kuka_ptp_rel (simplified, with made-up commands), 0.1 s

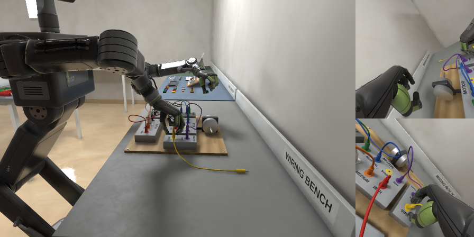R joints 96 12 -116 109 46 -76 103, 460 2 65, 5 -11 -99, 99 9 4, 25, tips 15 28 124, 24 68 125, 6 68 126, -10 40 66, -22 40 59. L joints 58 45 -42 62 114 -61 -63, 628 264 168, 26 -41 -87, -47 74 -48, 11, tips 17 -29 106, 17 -66 108, 6 -43 74, -10 -40 66, -21 -39 59. Torso joints 415. Base. Camera 540 -813 407, -6 94 -33, 100 7 0

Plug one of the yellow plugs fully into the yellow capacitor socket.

R: PTP_REL {A1 0.14, A2 0.08, A3 0.11, A4 0.11, A5 0.12, A6 -0.07, A7 -0.08}
R: GRIP(25.3)
R: SET_middle({middle_x 0.2, middle_y -6.3, middle_z -0.5})
R: SET_little({little_x 0.9, little_y -1.0, little_z 0.6})
L: PTP_REL {A1 -0.07, A2 0.11, A3 0.03, A4 0.19, A5 0.02, A6 0.05, A7 0.06}
L: GRIP(11.0)
